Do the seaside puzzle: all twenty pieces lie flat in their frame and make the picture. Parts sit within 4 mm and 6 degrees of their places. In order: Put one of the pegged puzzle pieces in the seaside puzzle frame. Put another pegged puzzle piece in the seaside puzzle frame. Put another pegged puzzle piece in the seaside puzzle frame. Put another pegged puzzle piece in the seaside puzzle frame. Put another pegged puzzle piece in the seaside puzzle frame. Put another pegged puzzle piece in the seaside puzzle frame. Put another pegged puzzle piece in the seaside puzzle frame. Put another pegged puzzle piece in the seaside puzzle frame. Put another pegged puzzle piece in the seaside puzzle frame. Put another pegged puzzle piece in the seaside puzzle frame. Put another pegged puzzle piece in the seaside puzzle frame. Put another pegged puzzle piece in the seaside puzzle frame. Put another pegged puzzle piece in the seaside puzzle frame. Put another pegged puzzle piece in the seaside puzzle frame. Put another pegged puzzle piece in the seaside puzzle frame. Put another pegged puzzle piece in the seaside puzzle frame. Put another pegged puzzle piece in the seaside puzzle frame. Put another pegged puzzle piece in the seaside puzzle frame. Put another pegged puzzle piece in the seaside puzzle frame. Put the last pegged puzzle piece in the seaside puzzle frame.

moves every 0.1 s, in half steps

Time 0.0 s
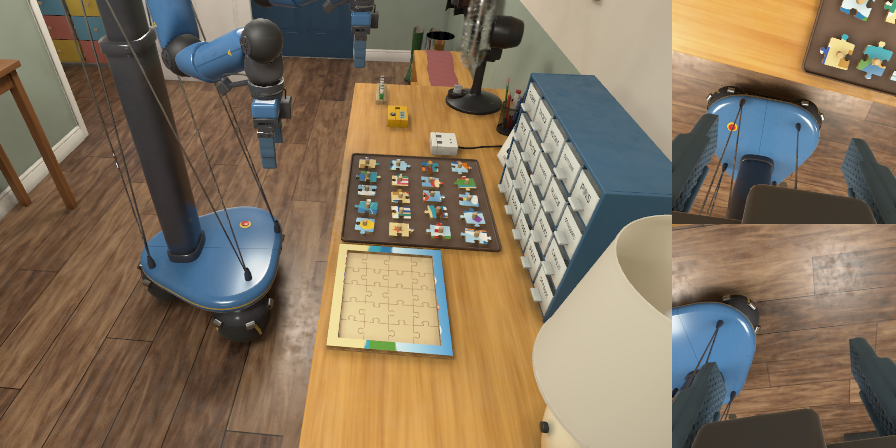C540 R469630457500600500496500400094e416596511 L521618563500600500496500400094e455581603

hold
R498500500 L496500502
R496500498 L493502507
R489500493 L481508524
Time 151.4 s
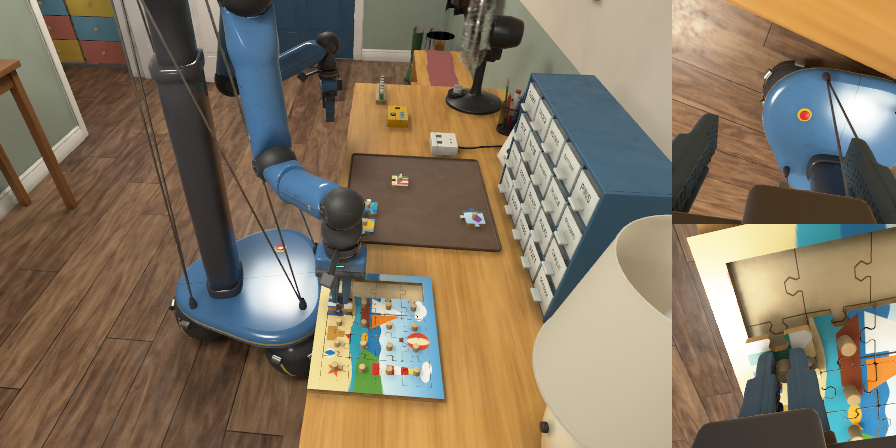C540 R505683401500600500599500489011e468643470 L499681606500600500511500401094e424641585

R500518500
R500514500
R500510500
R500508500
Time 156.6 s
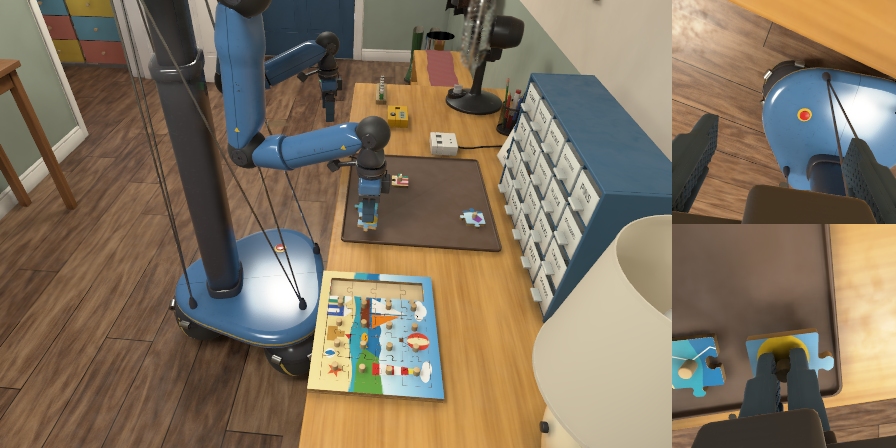C540 R523680462500600500490500400011e450644488 L499681606500600500511500401094e424641585

R533496416500496500500
R542498393
R545500380498496500500
R547500378498496500500
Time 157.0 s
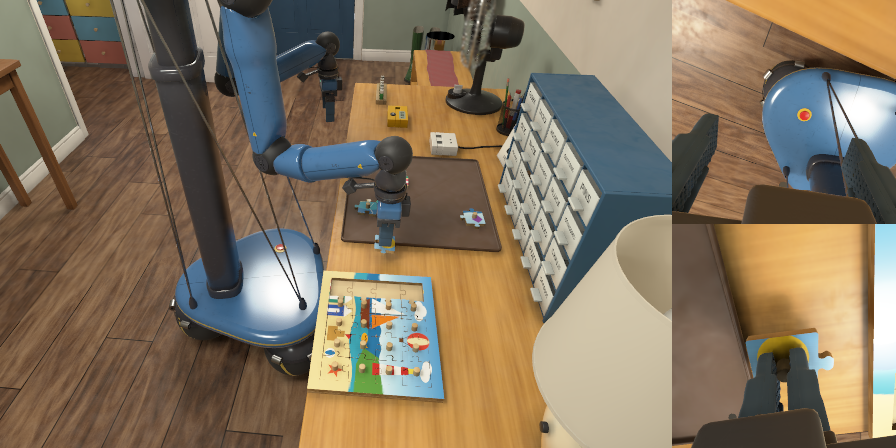C540 R533680438500600501493501400011e466644481 L499681606500600500511500401094e424641585

R547498378498496500500
R545498384498496500500
R537498401498496500500
R530498424
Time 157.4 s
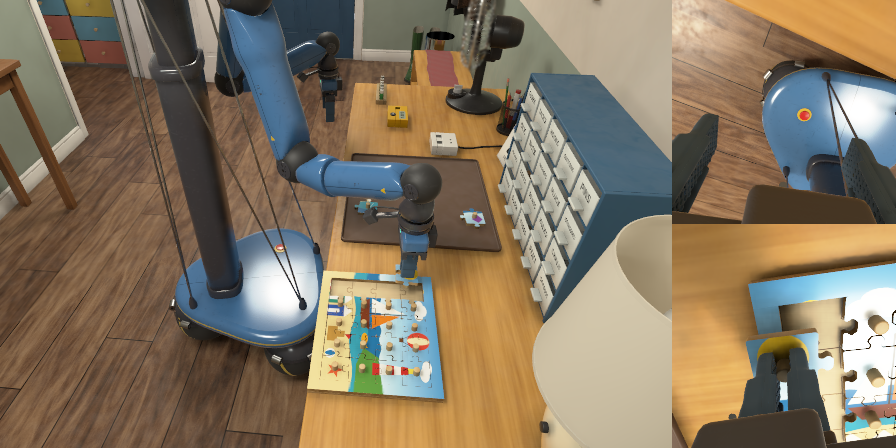C540 R541680417499600501495501400011e481640466 L499681606500600500511500401094e424641585

R519500454498498498500
R510500479
R503498494
hold
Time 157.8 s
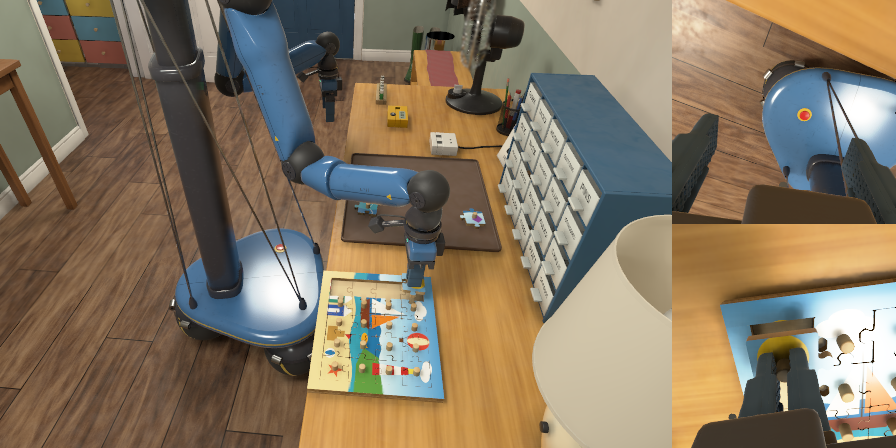C540 R543680410500600500496500400011e485638462 L499681606500600500511500401094e424641585

hold
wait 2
R500508500
R500516500
R500520500
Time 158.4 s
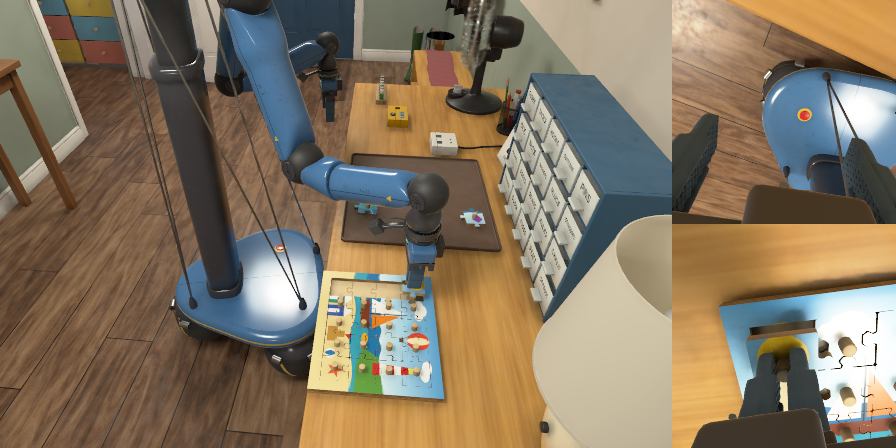C540 R543682410500600500496500400011e485638462 L499681606500600500511500401094e424641585

R500520500
R500518500
R500514500
R500510500
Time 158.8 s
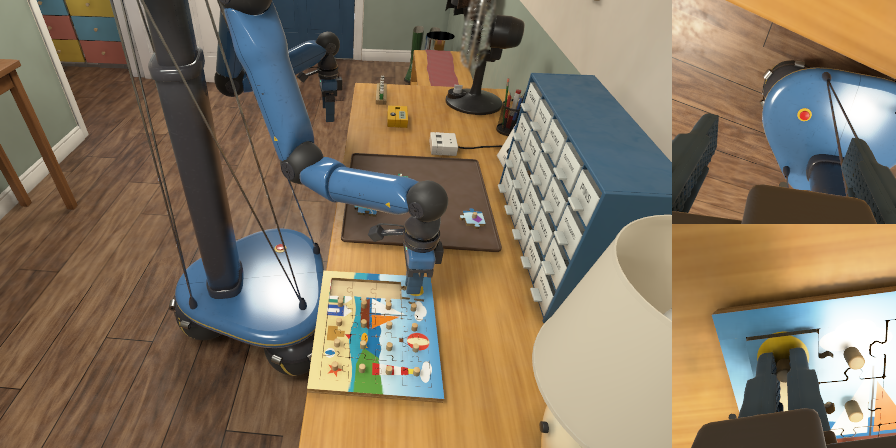C540 R543686410500600500496500400011e484639463 L499681606500600500511500401094e424641585

R500508500
hold
R498502500
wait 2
R500500500500500500517
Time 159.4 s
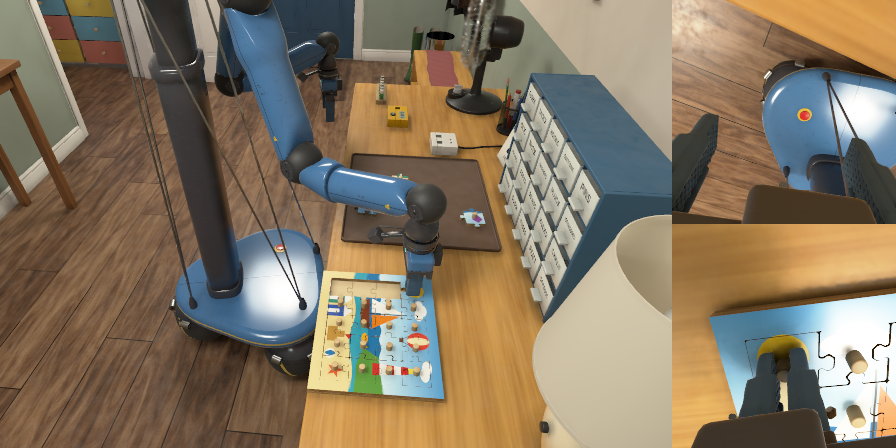C540 R543687410500600500496500400011e484639463 L499681606500600500511500401094e424641585

hold
hold
hold
hold
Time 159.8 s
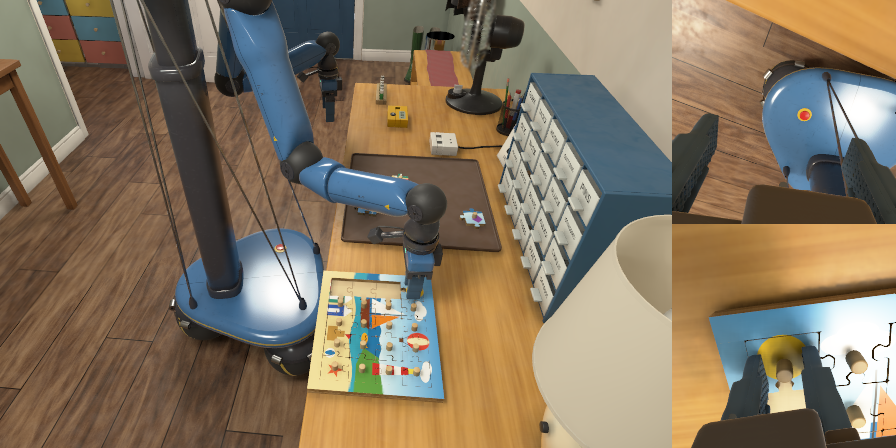C540 R543687410500600500496500400028e484639463 L499681606500600500511500401094e424641585

hold
R500496500
R500488500
R502478504500502500500
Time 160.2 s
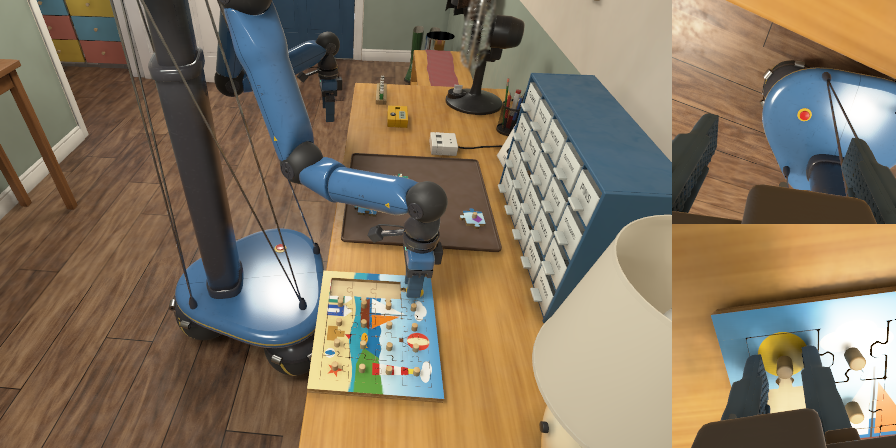C540 R543686410500600500496500400028e484639463 L499681606500600500511500401094e424641585

R509472511500504500500
R523476528500512500500
R540488552500520500500
R559496574500528500500
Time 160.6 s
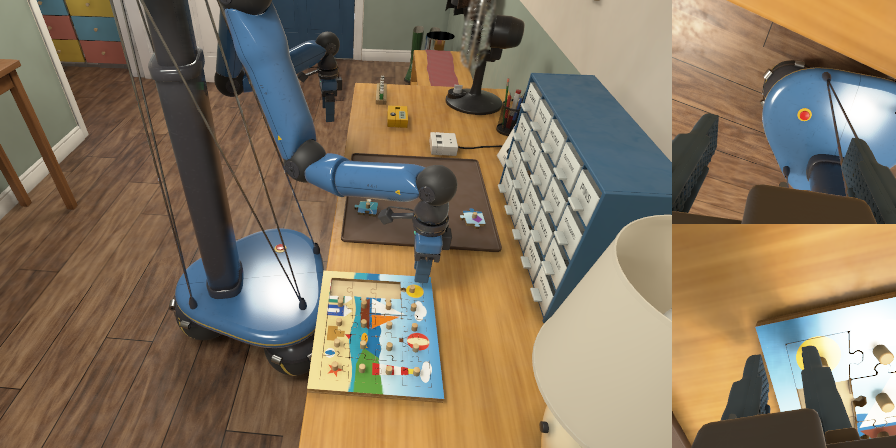C540 R548681417500600500487500401028e486639464 L499681606500600500511500401094e424641585

R573500592502536500500
R580500602502540500500
R580500606500540500500
R580500606500540500500
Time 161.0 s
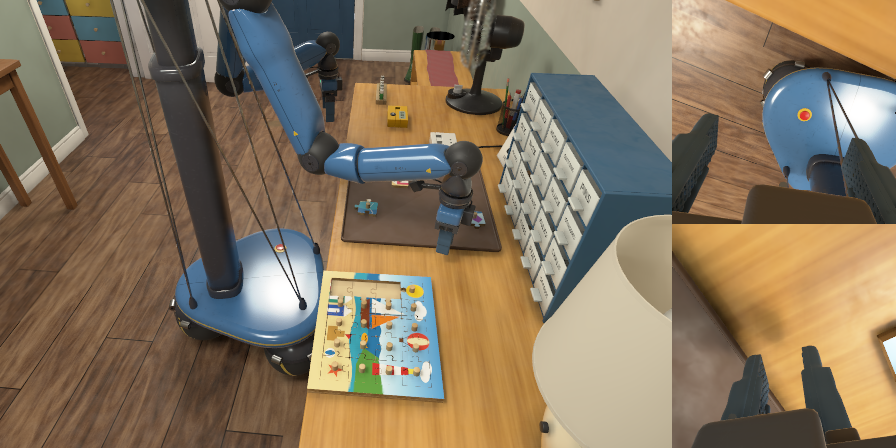C540 R565681438500600499460499409028e493637470 L499681606500600500511500401094e424641585

R582498605502540500500
R582498603502540498500
R580500602502540498500
R573502590502536500500
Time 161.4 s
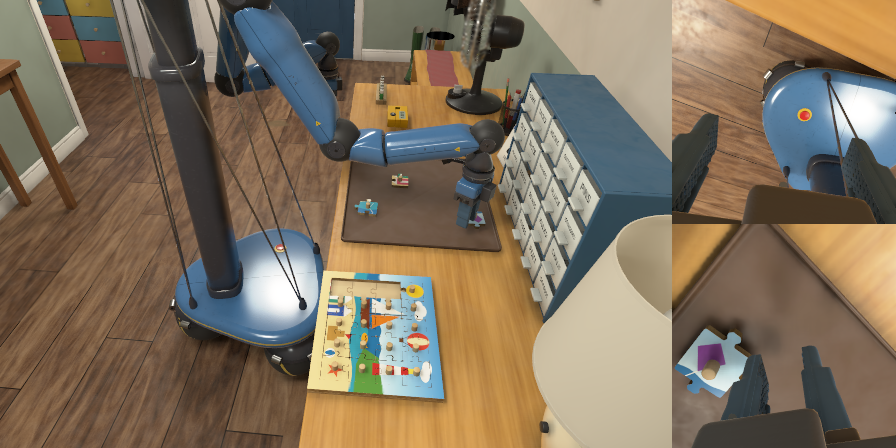C540 R583682461500600500434500425028e505632476 L499681606500600500511500401094e424641585

R559502574500528500500
R540502552500520498500
R521504528502512498500
R509504511
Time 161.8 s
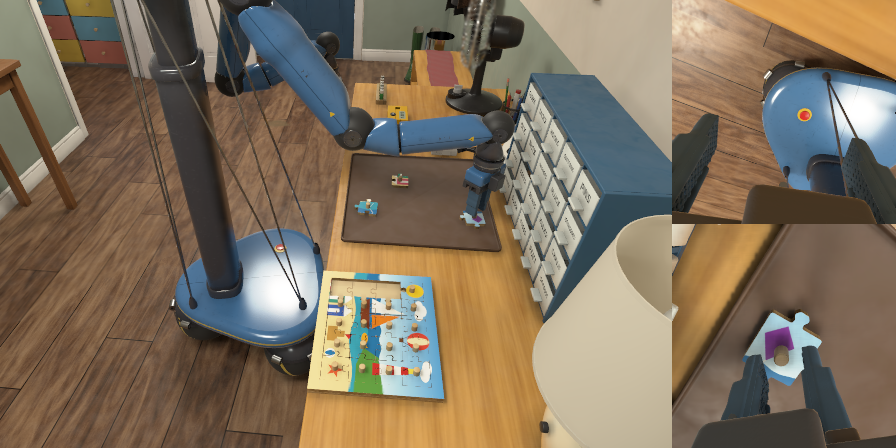C540 R593683474500600500422500437028e513627480 L499681606500600500511500401094e424641585

hold
hold
hold
R500506498
R500514498
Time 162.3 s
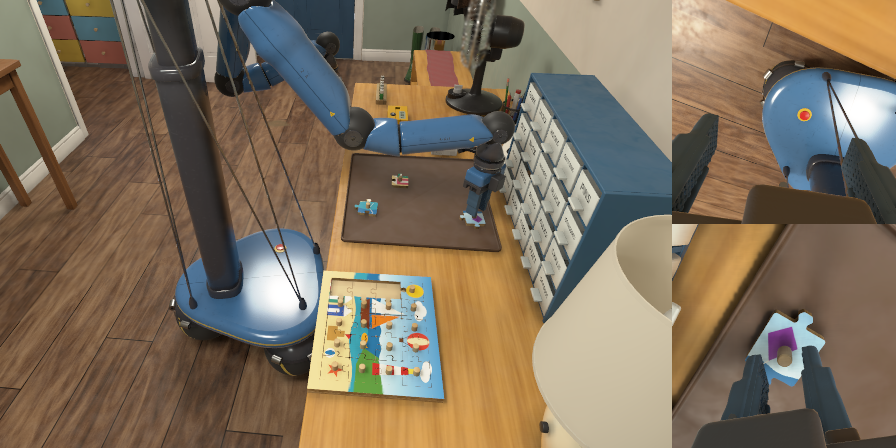C540 R593683474500600500422500437028e513627480 L499681606500600500511500401094e424641585

R500518500
R500518500
R500512500
R500508500500500500472
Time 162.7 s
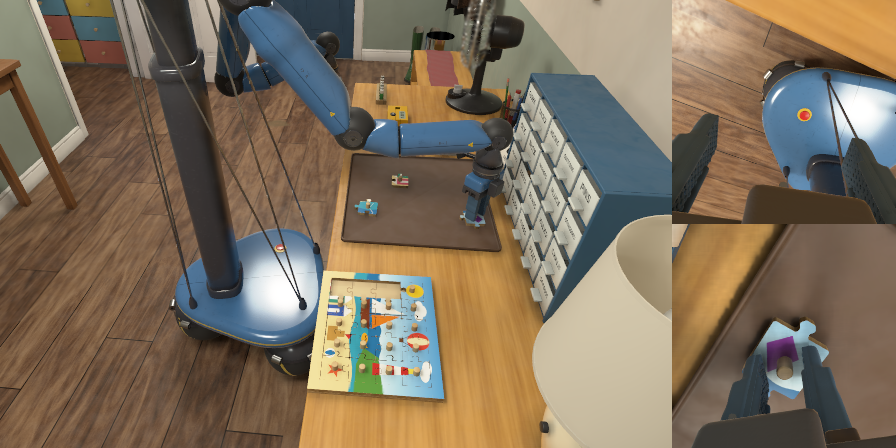C540 R593687474500600500422500437028e513627480 L499681606500600500511500401094e424641585

hold
hold
hold
hold
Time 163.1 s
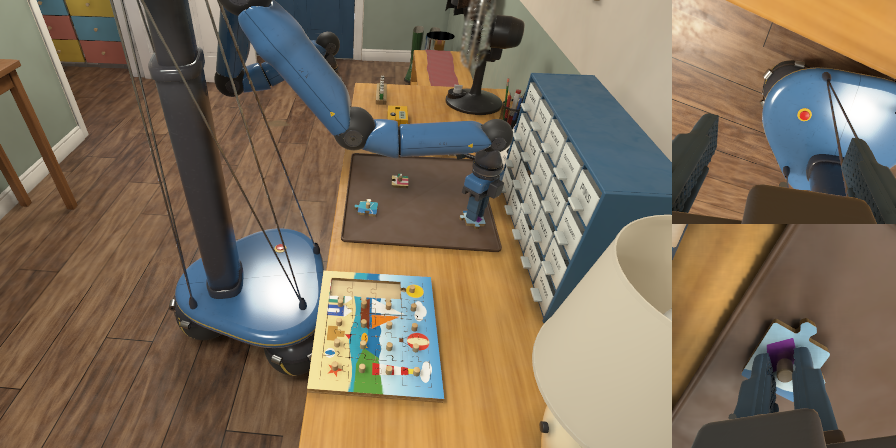C540 R593687474500600500422500437011e513627480 L499681606500600500511500401094e424641585

hold
hold
R500492500
R500482500
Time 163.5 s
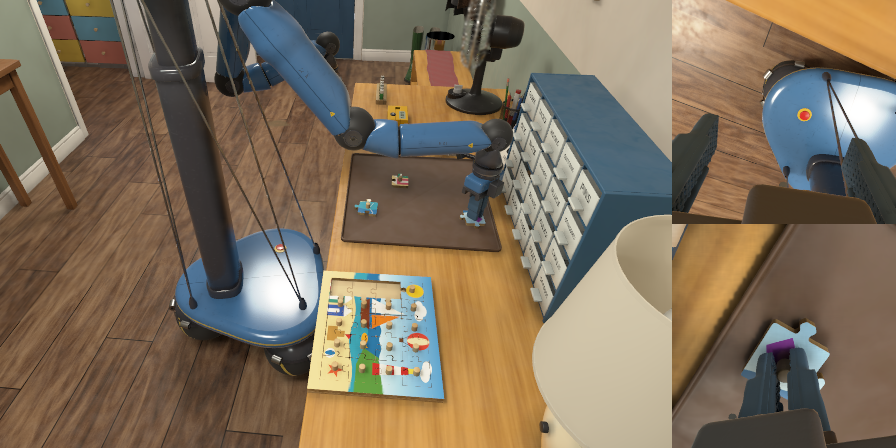C540 R593687474500600500422500437011e513627480 L499681606500600500511500401094e424641585

R496470496500498500500
R491462491500494500500
R475472477500484500500
R457488459500472500500
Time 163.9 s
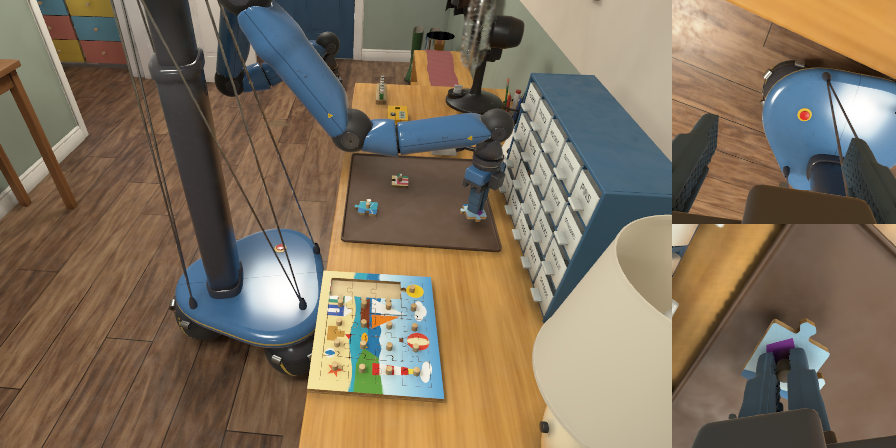C540 R591680471501600500426501432011e511629479 L499681606500600500511500401094e424641585

R436498437500456500500
R421500420498444502500
R411500411498438502500
R409500408500436500500
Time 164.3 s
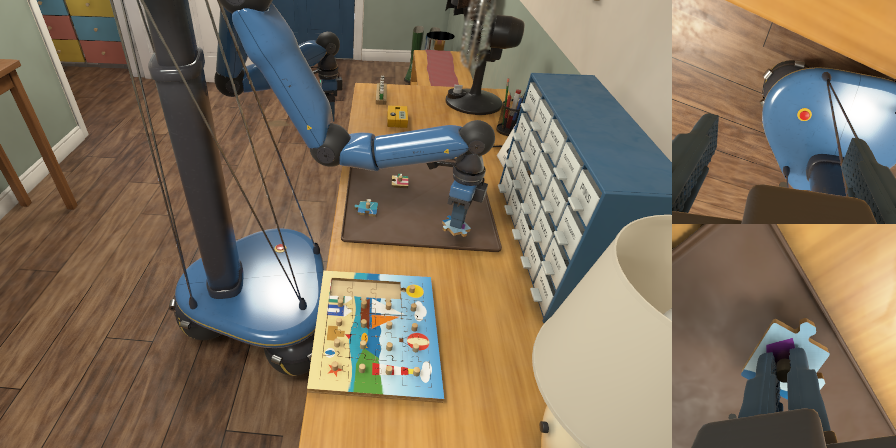C540 R574680455500600500458500409011e498636474 L499681606500600500511500401094e424641585

R407500408500436500500
R407500408498434502500
R409502408498434502500
R409502408498436502500
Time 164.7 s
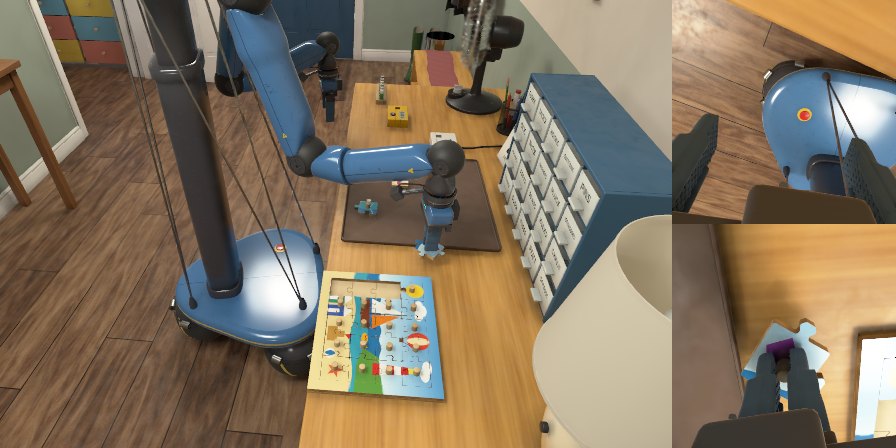C540 R554680435501600501507501400011e485640471 L499681606500600500511500401094e424641585

R409500410498436500500
R414500413498438500500
R427500428498448502500
R443500444498460502500
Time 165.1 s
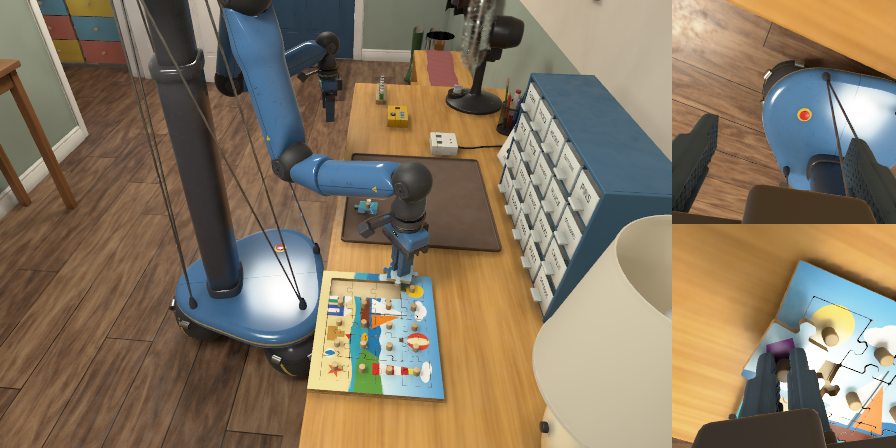C540 R537680418501600501546500411011e478641468 L499681606500600500511500401094e424641585

R466500464498476500500
R484500482498488500500
hold
hold
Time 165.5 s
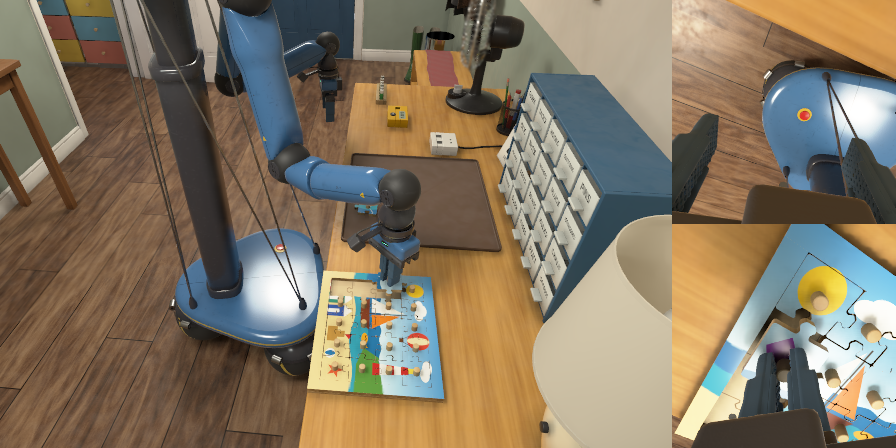C540 R531680412500600500560500420011e477641467 L499681606500600500511500401094e424641585

R500500500
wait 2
R500506500
R500514500
R500520502
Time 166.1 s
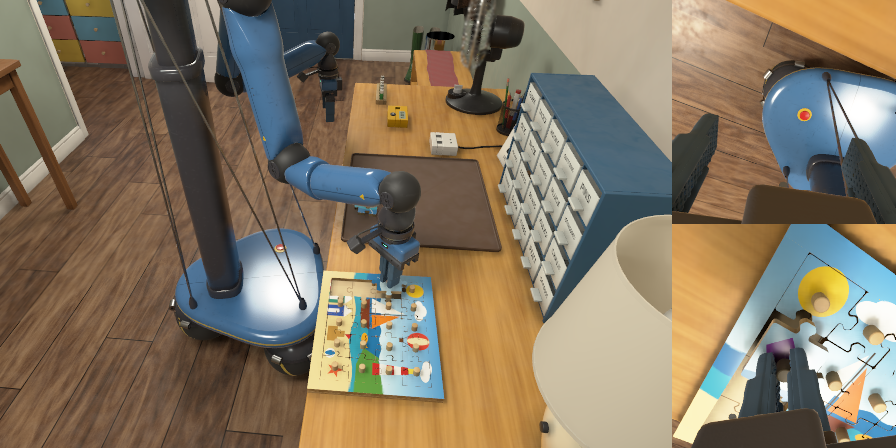C540 R531682412500600500560500420011e476642467 L499681606500600500511500401094e424641585

R500520500
R500518500
R500516500
R500512500
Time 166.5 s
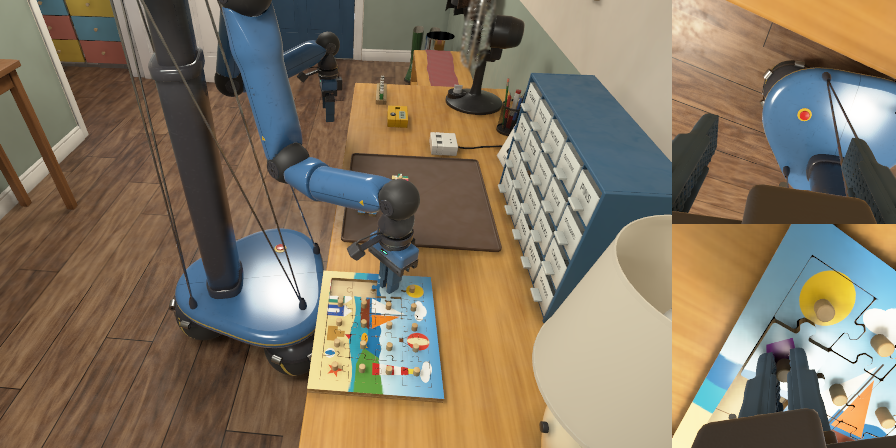C540 R531686412500600500560500420011e476642468 L499681606500600500511500401094e424641585

R500508500
R500504500
hold
hold
R500500500500500500517
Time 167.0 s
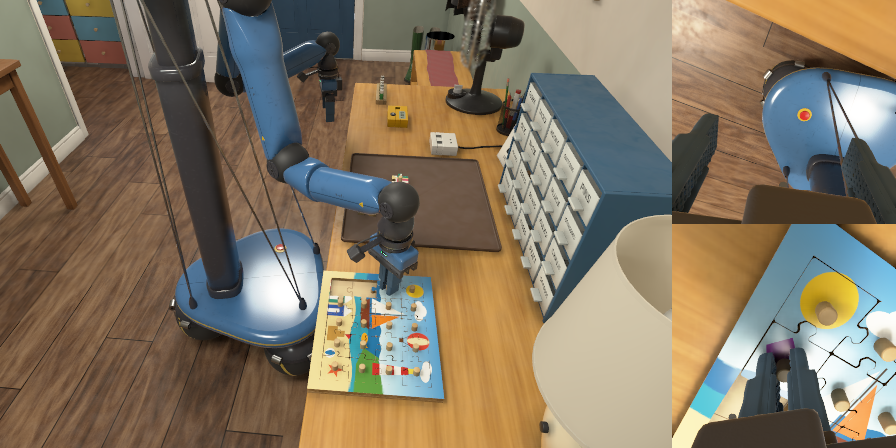C540 R531687412500600500560500420011e476642468 L499681606500600500511500401094e424641585

hold
hold
hold
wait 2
R500496500
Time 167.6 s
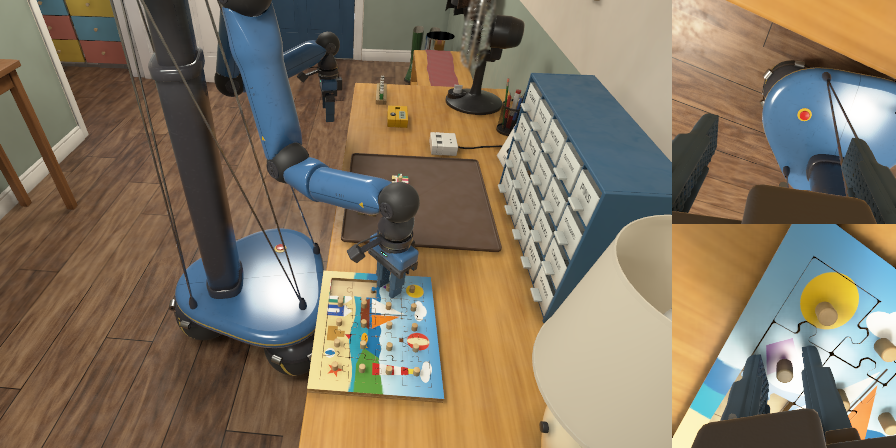C540 R531687412500600500560500420028e476642468 L499681606500600500511500401094e424641585

R500488500
R499478506500502500500
R498472514500506500500
R496478533500512500500
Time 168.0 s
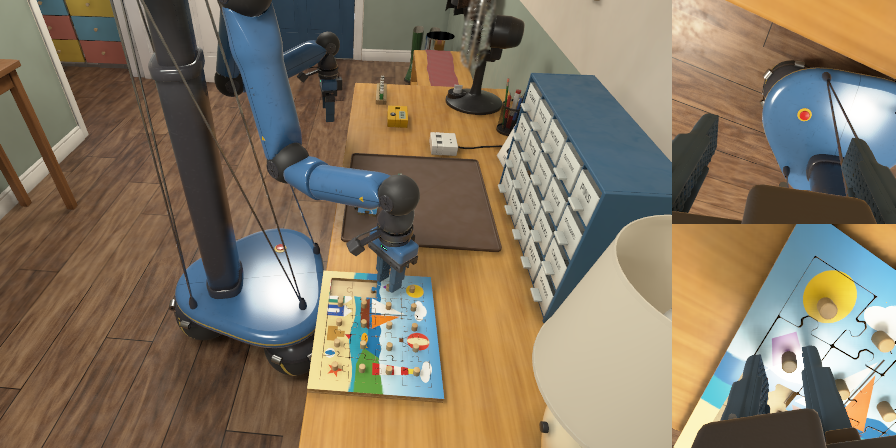C540 R531683413500600499558499419028e476642469 L499681606500600500511500401094e424641585

R495488559502520500500
R494496585502530500500
R492500606500538500500
R491500616500542500500
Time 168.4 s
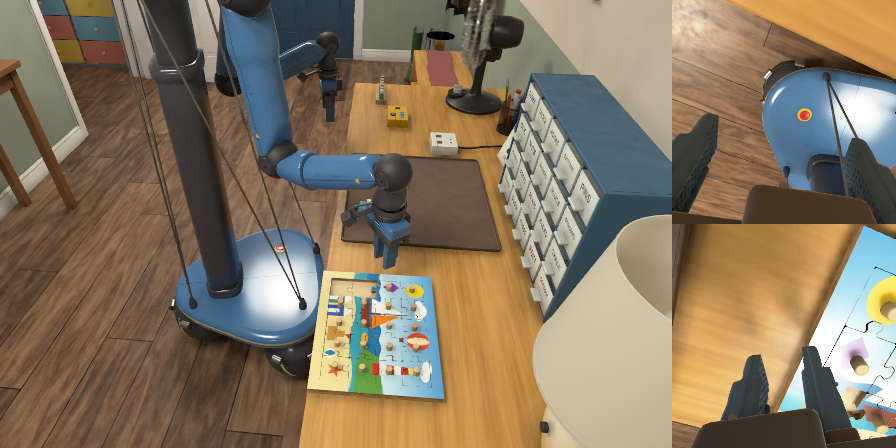C540 R529681431500600499539499408028e468644478 L499681606500600500511500401094e424641585

R490500622502544500500
R490500622502544500500
R489502620502544500500
R489502620502544500500
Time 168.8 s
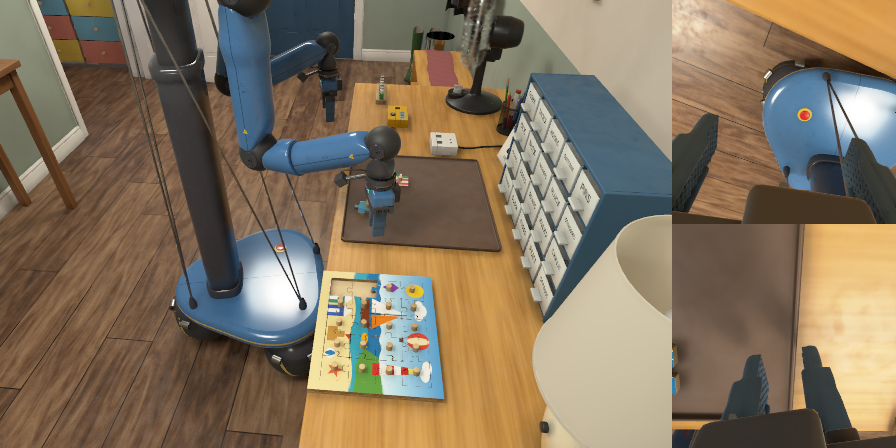C540 R527681457500600499507499400028e456645486 L499681606500600500511500401094e424641585

R491500618502544500500
R492500606502538500500
R494504587502532500500
R497506561502522500500
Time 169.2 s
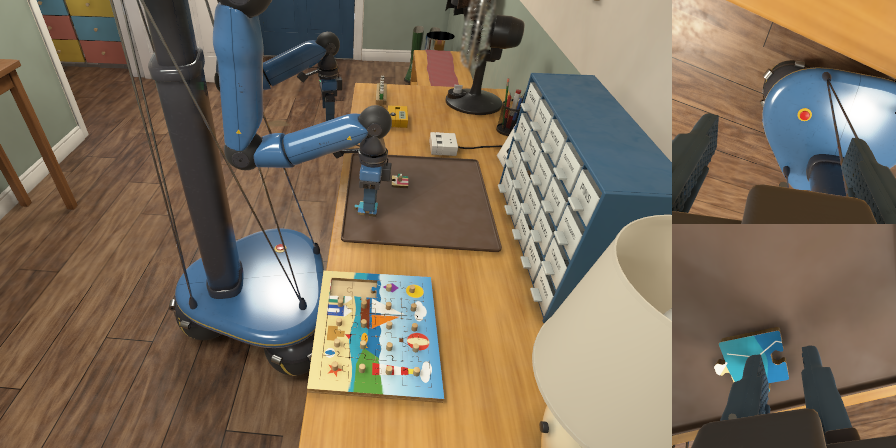C540 R525682480500600499478499403028e448644485 L499681606500600500511500401094e424641585

R498506532502512500500
R499506512
R500502504502502500500
hold
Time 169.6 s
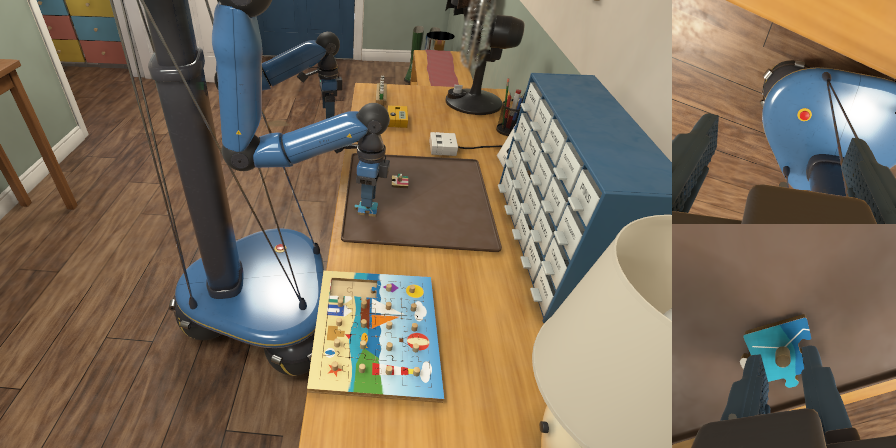C540 R525683484500600500472500404028e447644484 L499681606500600500511500401094e424641585

hold
hold
R500508500
R500514500
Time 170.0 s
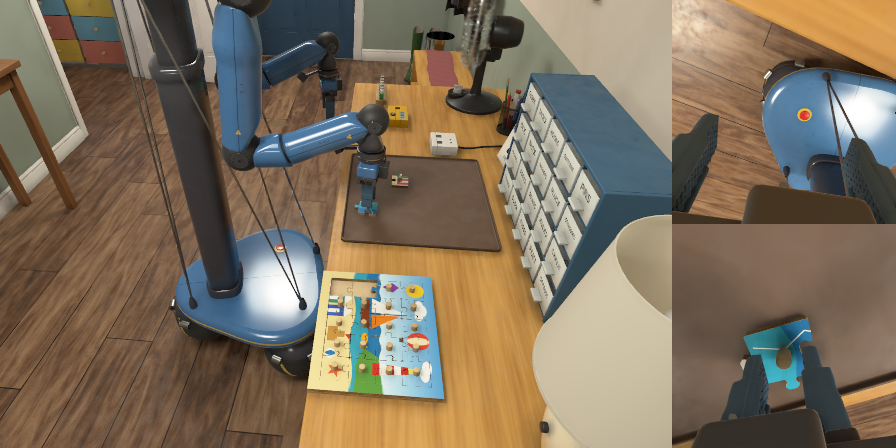C540 R525684484500600500472500404028e447644484 L499681606500600500511500401094e424641585

R500518500
R500518500
R500514500
R500508500500500500472
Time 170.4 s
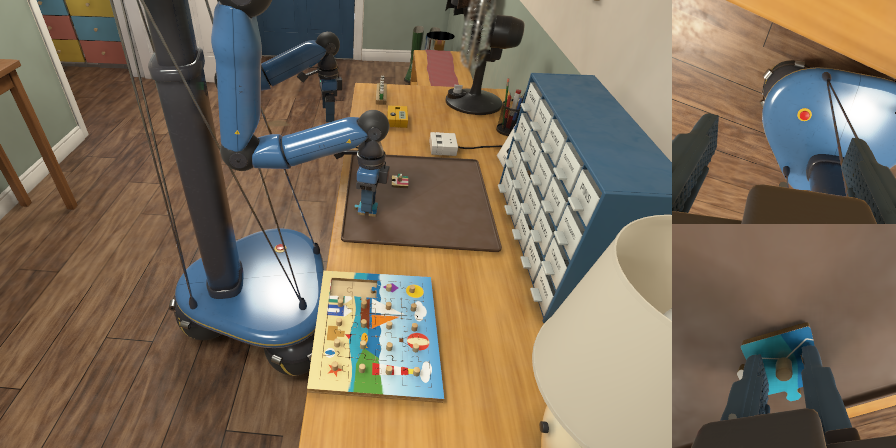C540 R525687484500600500472500404028e446644484 L499681606500600500511500401094e424641585

hold
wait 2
R500500500
hold
hold
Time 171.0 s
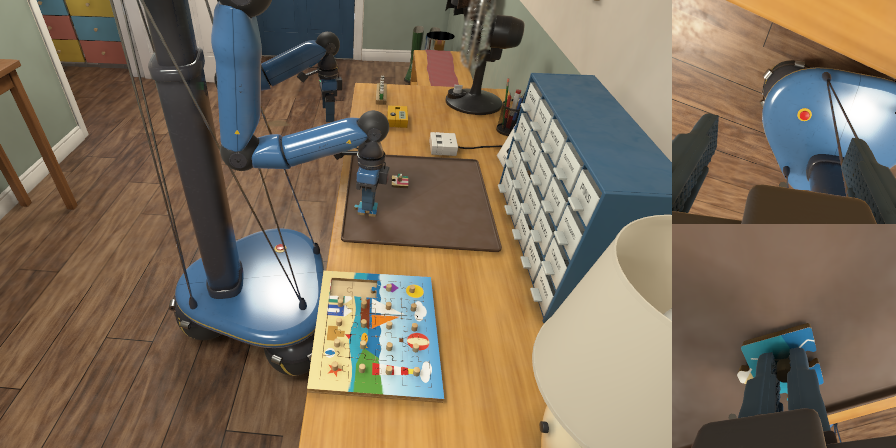C540 R525687485500600500472500404011e446644484 L499681606500600500511500401094e424641585

R500492500
R500482500
R500470496500496500500
R499462488500492500500
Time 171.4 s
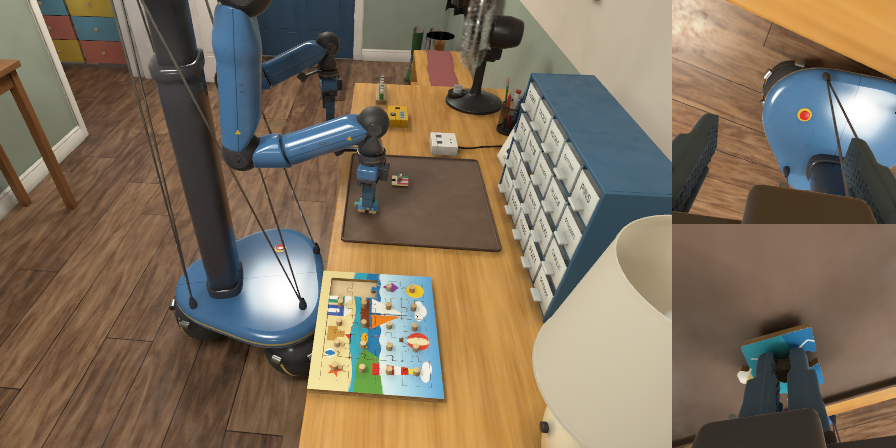C540 R525685484500600500472500404011e447644484 L499681606500600500511500401094e424641585

R498472466500478500500
R495488442500462500500
R493496418500446500500
R491500400498436500500
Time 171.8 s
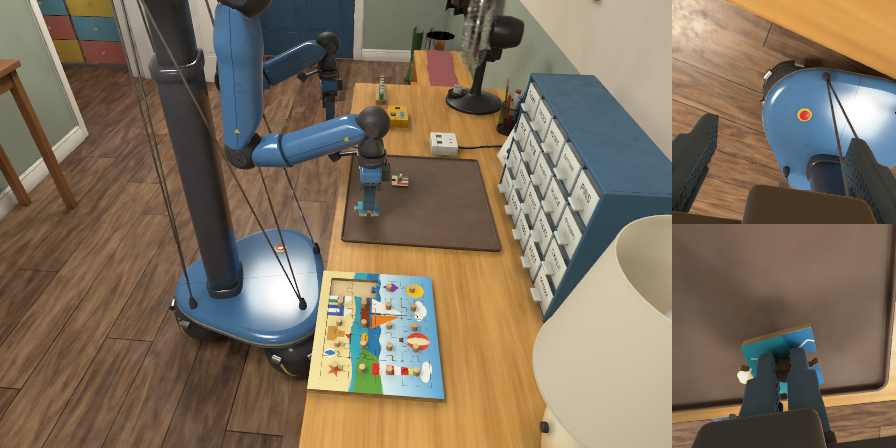C540 R524680472500600501500501400011e448644487 L499681606500600500511500401094e424641585

R490500392498430500500
R490500390498428500500
R489500386496426500500
R487500385496424500500
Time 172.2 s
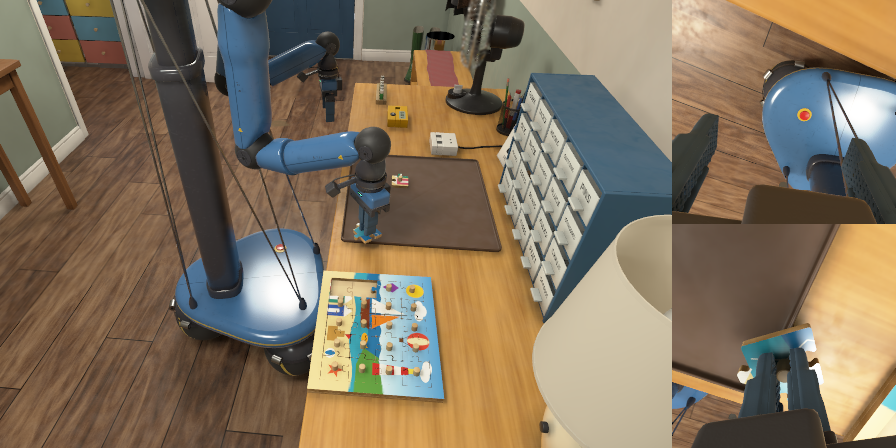C540 R521680448500600501552501415011e456645487 L499681606500600500511500401094e424641585

R489500383498422500500
R488500381498422500500
R489500386498426500500
R491500404498438500500
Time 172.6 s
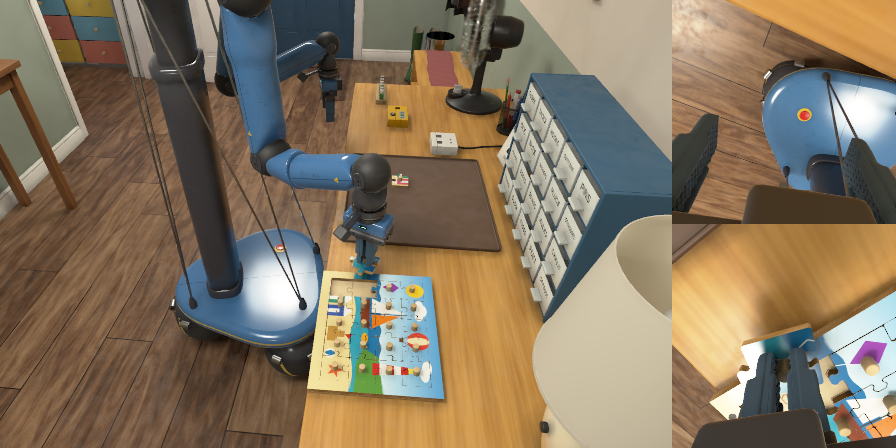C540 R519680423500600501590500457011e466644478 L499681606500600500511500401094e424641585

R494498430496454500500
R496498460496472500500
R498500484498486500500
R500500496
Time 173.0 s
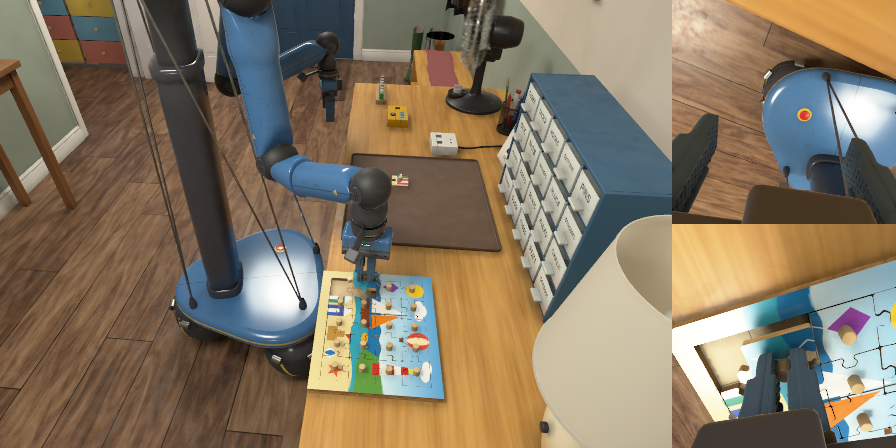C540 R518680413500600500598500480011e469643473 L499681606500600500511500401094e424641585

hold
hold
R500508500
R500516500500502500500
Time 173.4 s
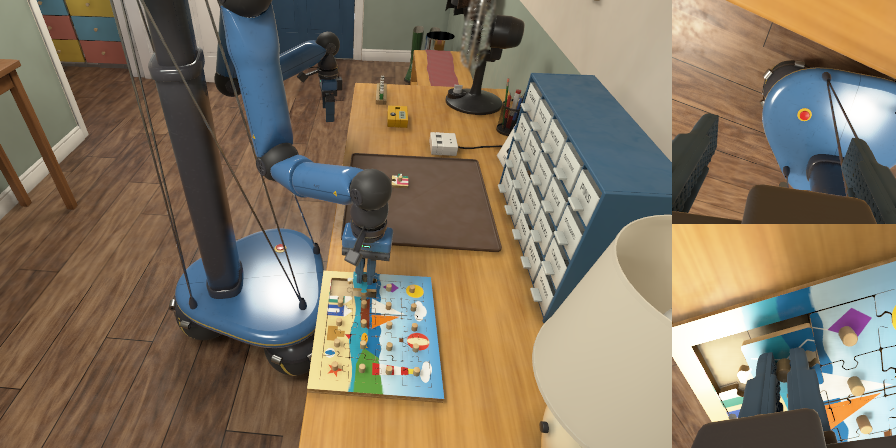C540 R518681413500600500598500480011e469643473 L499681606500600500511500401094e424641585

R500520500
R500520500
R500518500
R500514500
